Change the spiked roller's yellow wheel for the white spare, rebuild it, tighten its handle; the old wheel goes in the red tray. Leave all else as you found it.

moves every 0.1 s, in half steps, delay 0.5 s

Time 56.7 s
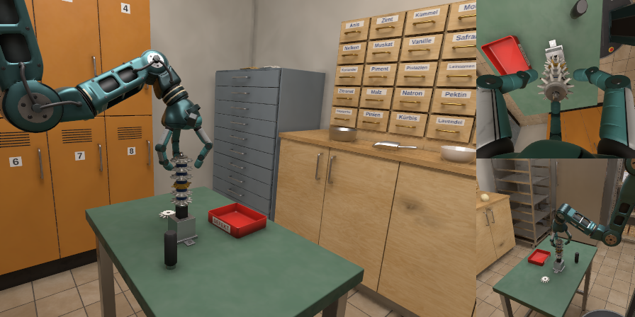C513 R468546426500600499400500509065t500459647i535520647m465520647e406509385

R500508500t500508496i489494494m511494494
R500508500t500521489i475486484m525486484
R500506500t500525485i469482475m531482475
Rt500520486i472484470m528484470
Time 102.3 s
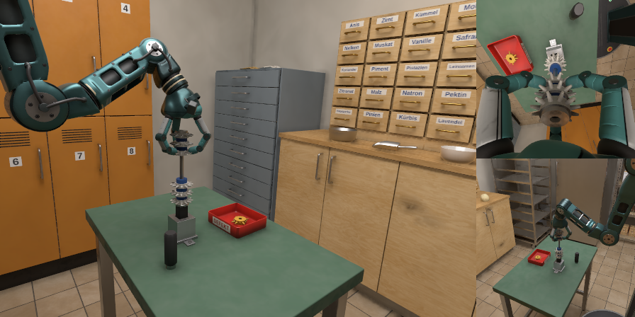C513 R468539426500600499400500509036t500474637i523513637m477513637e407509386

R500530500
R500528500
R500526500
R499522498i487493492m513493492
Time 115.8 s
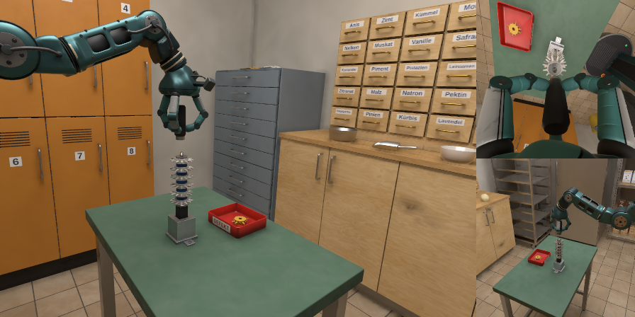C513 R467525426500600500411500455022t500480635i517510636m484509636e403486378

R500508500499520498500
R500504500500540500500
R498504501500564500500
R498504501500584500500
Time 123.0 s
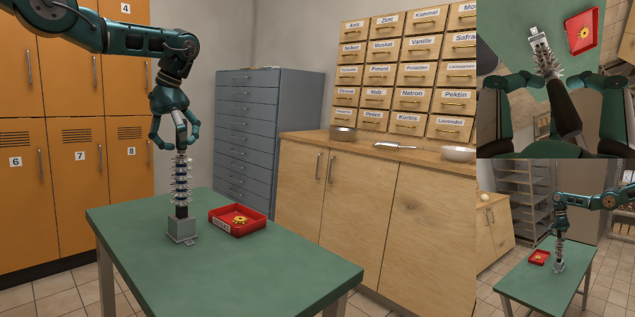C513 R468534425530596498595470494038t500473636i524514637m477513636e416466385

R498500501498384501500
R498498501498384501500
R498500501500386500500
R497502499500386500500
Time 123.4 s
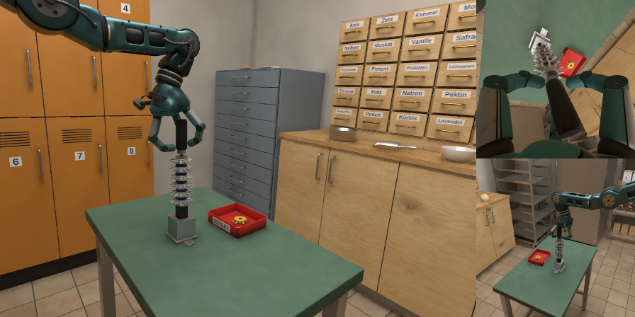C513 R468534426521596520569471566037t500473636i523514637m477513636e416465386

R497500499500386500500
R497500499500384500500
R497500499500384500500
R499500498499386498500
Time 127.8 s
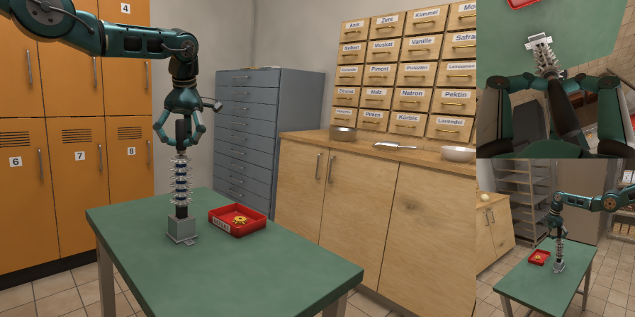C513 R467534425494596471483471406024t500478635i516509634m483510634e415468384

R500502500498422501500t500497500i502501499m498501499
R500502500498398501500t500496500i503502500m497502500
R500500500500388500500t500496500
R501498502500386500500t500498500i502501500
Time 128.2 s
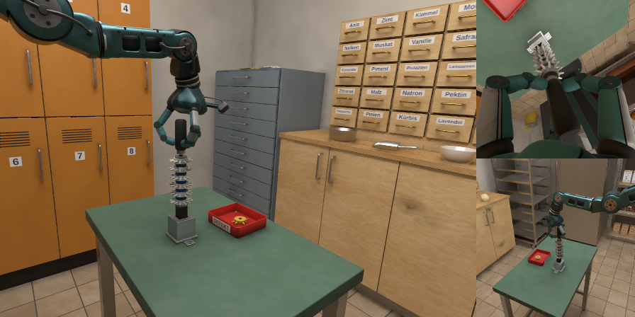C513 R467534425488596474461471412026t500477635i517510635m483510635e415470384

R501498502500384500500
R501500502500384500500t500501500
R503500501501384502500i501500500m499501500
R501500502499386503500
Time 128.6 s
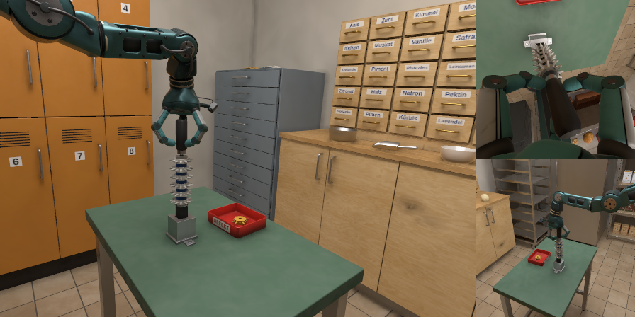C513 R467534424505595471517470406032t500473635i520512634m480511634e415469384

R501498502498386501500t500500501i501501501m499501501
R498500501500384500500m499501501
R499500503500386500500i502501501
R499500503500386500500i501501501m499501501
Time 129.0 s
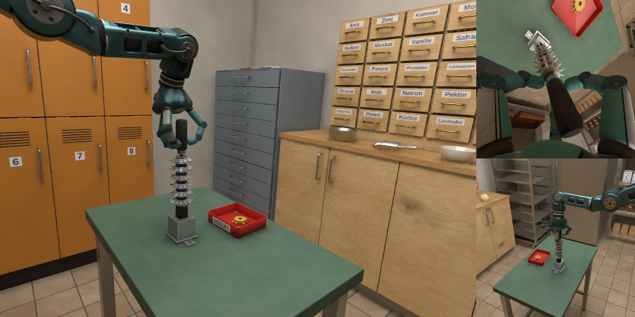C513 R468534425525595484580470448035t500472635i521512634m479512635e415468385

R499498503500384500500
R498500501498384501500
R498500501498384501500
R497500502500386500500
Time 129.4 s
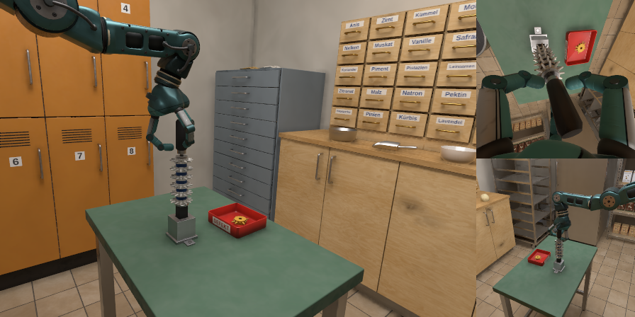C513 R468534426528596508593471524036t500472636i522513635m478513635e416466385

R496500500500384500500
R496500500499384498500
R498498501499384498500
R498500501500386500500
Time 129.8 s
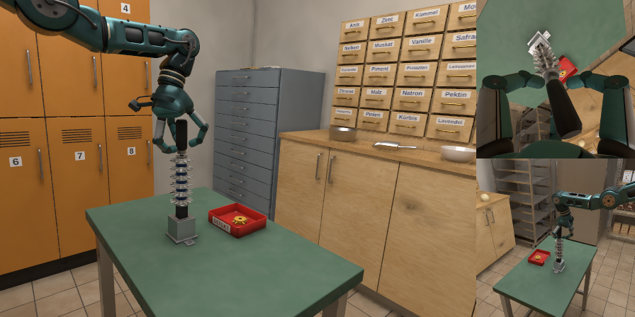C513 R468534426514596526546471584038t500472636i523513636m477513636e416465386

R499500498500386500500
R499502498500386500500
R499502498500386500500
R499500498500388500500t500503500i498499500m502499500
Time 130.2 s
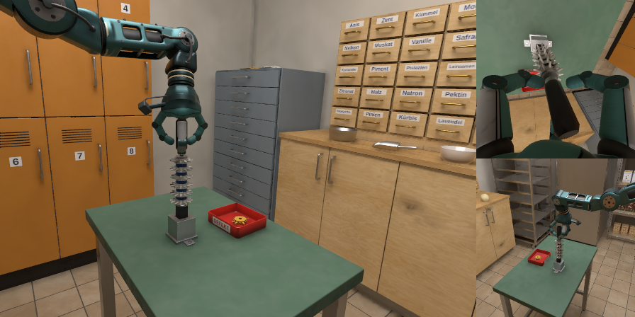C513 R467534427491596528469471591038t500472636i523513636m477513636e415467386

R501500497499408498500t500503499i497498499m503498499
R501500497499432498500t500509496i490494494m511494494
R500500500500462500500t500504501i497498501m503498501
Rt500498502i498499502m502499502
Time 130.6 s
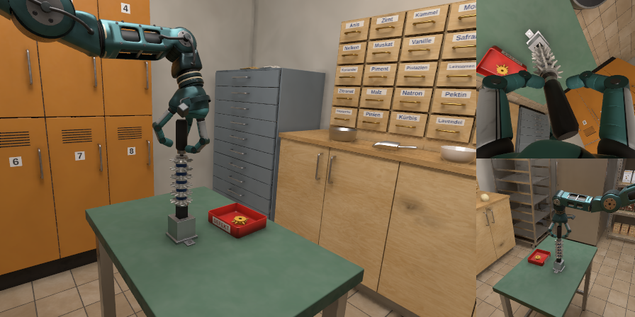C513 R466534426473595512413470539038t500472636i523513636m477513636e415468385

Rt500502499i496497499m505497498
Rt500511492i484491487m516491487
R499500498500500500500t500520486i477487478m523486478
Rt500519487i478487480m522487480
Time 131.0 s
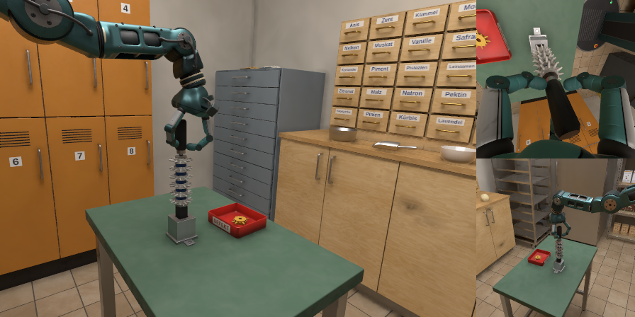C513 R466534425471596494406471483026t500477634i518510634m482510634e414469385

Rt500518489i480488483m520488483
Rt500516489i481489484m519489484
R497498499499504503500t500514491i483490487m516490487
R497498499499526503500t500513492i485491489m515491489
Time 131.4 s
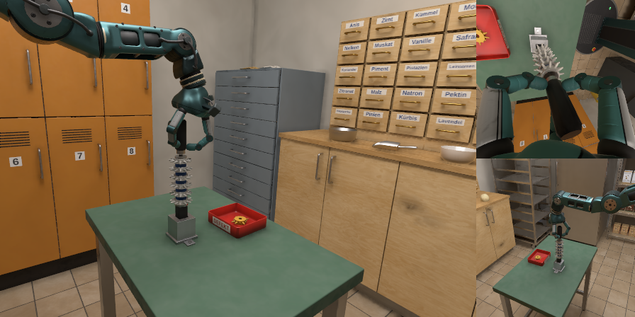C513 R466534425472596494406471481024t500477635i517510634m484509634e414469385

R497498499501552502500t500512493i486492490m513492490
R497498499501584502500t500511493i487492490m513492490
R497498499499610503500i488492491m512493491
R498498501499622503500t500510494i488493492
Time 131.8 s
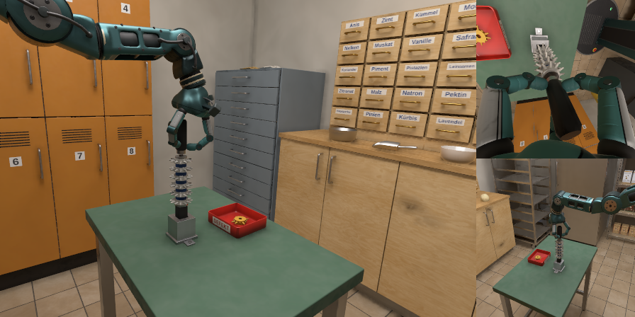C513 R466534425472596494406472481023t500477635i517510634m484509634e414470384

R499498503500624500500i489493492m511493492
R499498503500624500500i489493492m511493492
R501498502501624502500i489493492m510493492
R501498502501626502500i489493492m510493492
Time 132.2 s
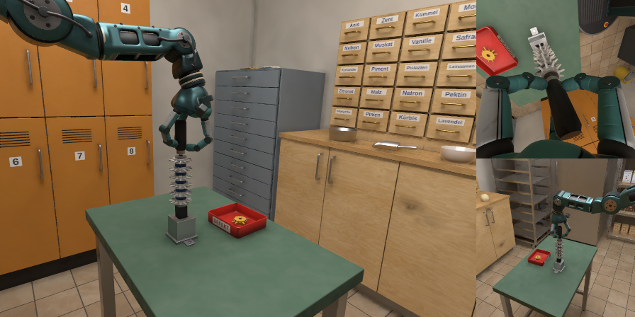C513 R466534426472596508407471524024t500477635i517510635m484509635e414470384

R503498501500626500500i489493492m510493492
R502498499500624500500
R502498499503624501500
R502498499503624501500
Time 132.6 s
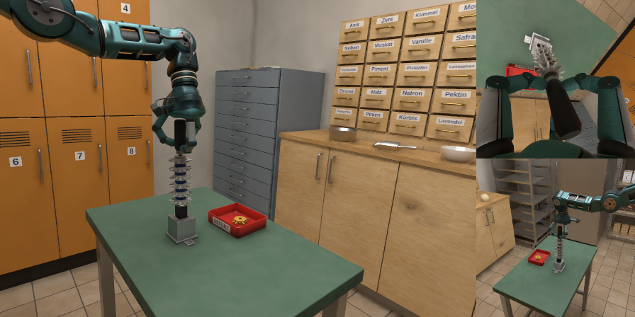C513 R467534427488596526460471587024t500477635i517510635m484509635e415468386

R502498499502624499500
R503498498500626500500
R503498498502626499500i490493492m510493493
R502498499502626499500i490493493m510493493
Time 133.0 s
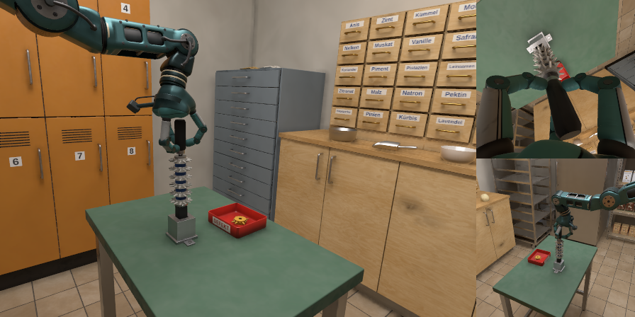C513 R467534427513596526542471586024t500477635i517510635m484509635e416466386

R501498497502624499500i490493492m510493492
R501498497502624499500i490493492m510493492
R501498497502624499500i490493493m510493493
R499498498500626500500i490493493m510493493
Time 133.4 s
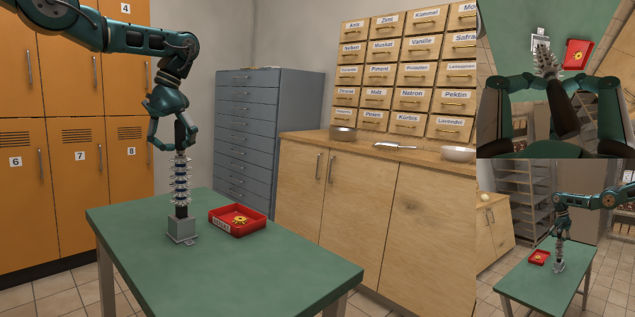C513 R468534426528596506593471521024t500477635i517510635m484509635e416465386

R498498497499626498500i490492493m510493493
R496498498499624498500i490492493m510493493
R497498499501620497500i490492492m509493492
R497498499502600499500i491492493m509493493
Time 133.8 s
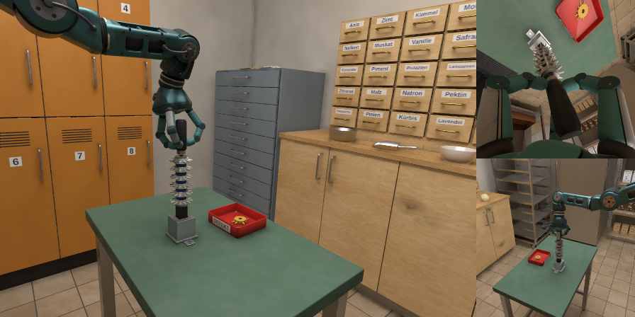C513 R468535425523596482575471441024t500477635i517510635m484509635e416466385

R497498499500572500500t500507496i493494495m507495495
R497498499500540500500t500503498i497498498m503498498
R497498499499512498500t500499500i501500500m499500500
R497500499499480498500
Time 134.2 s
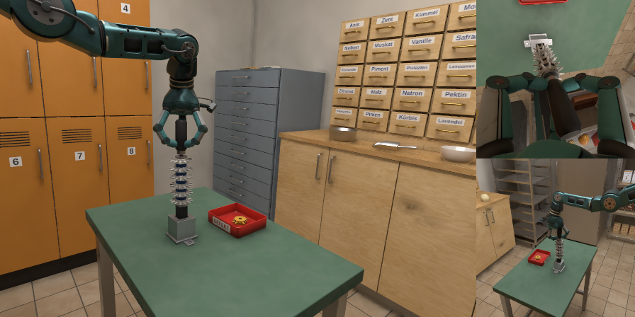C513 R467535425500596470501470404024t500477635i517510635m484509635e415468384

R497500499498452501500t500498500i501501500m499501500
R500500500498422501500t500497500i502501500m498501500
R502500499498398501500t500495500i504503500m494503500
R500500500500388500500i505503500
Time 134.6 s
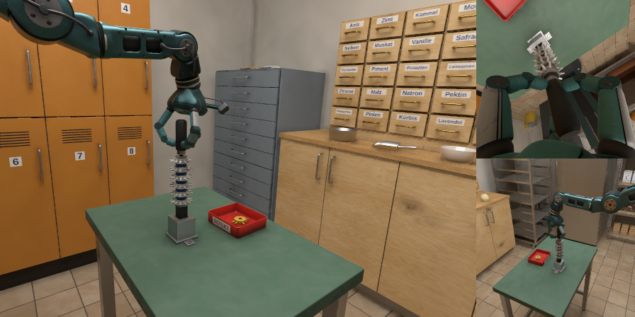C513 R467535425487596474460471413025t500477636i517510635m483510635e415469384

R501500502500386500500t500499501i504502501m496502501
R501500502500384500500m498501501
R501498502499384503500
R501498502499386503500t500501500
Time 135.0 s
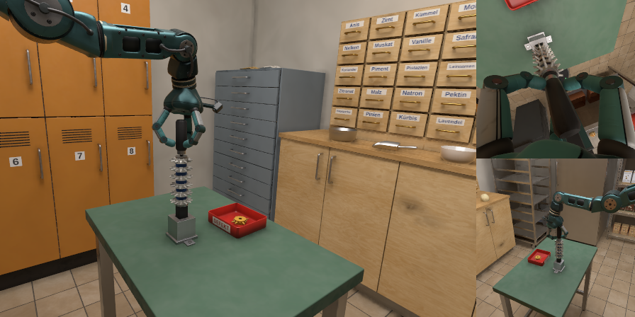C513 R467534424499595470497470405030t500474636i519511636m482511636e415469384

R503500501500386500500
R500502500500384500500
R500500500500384500500
R499498503498386501500
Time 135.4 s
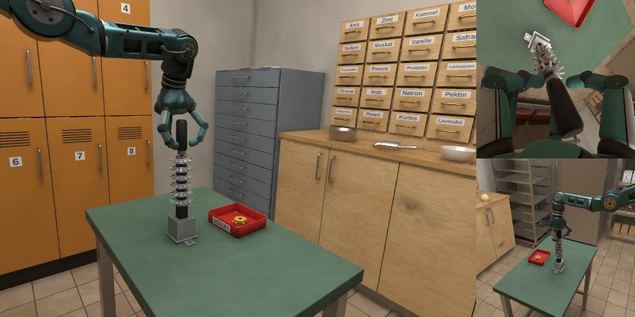C513 R468535425521595479568470433038t500472637i523514636m477513636e415468385

R499498503498386501500
R498498504498384501500
R497500502500384500500
R497500502500384500500
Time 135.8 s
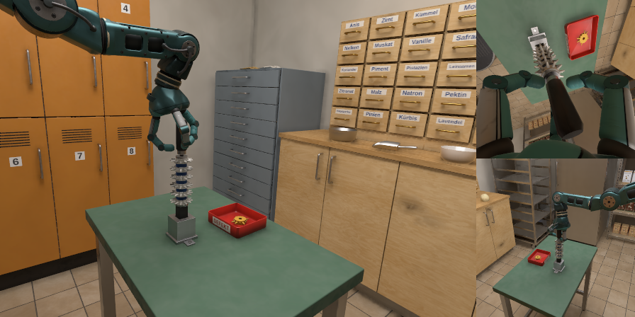C513 R468535425530596501595470504038t500472636i524514636m477513636e416467385

R497502499500386500500
R498500501498386501500
R498500501498384501500
R498498501500384500500
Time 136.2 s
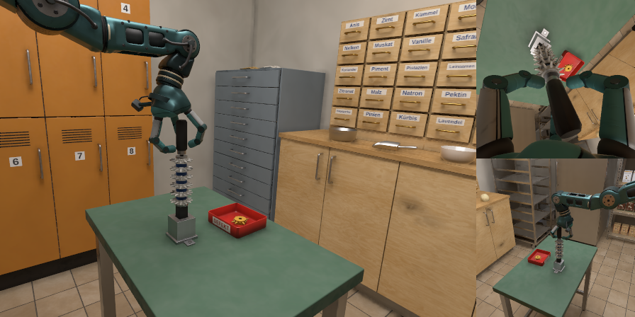C513 R468534426519596522562471573038t500473636i524514636m477513636e417465386

R497500499500384500500
R497500499500386500500
R497500499500386500500
R499502498500386500500
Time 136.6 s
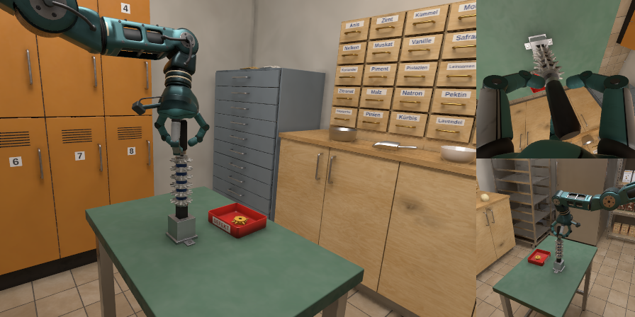C513 R467534427496596529489471595038t500473636i524514636m477513636e416466386

R501500497500388500500t500503500i498499500m502499500
R501500497500408500500t500503499i497498498m503498498
R502500499502432499500t500508496i489494494m511494494
R500500500502464499500t500499500i497498500m503498500
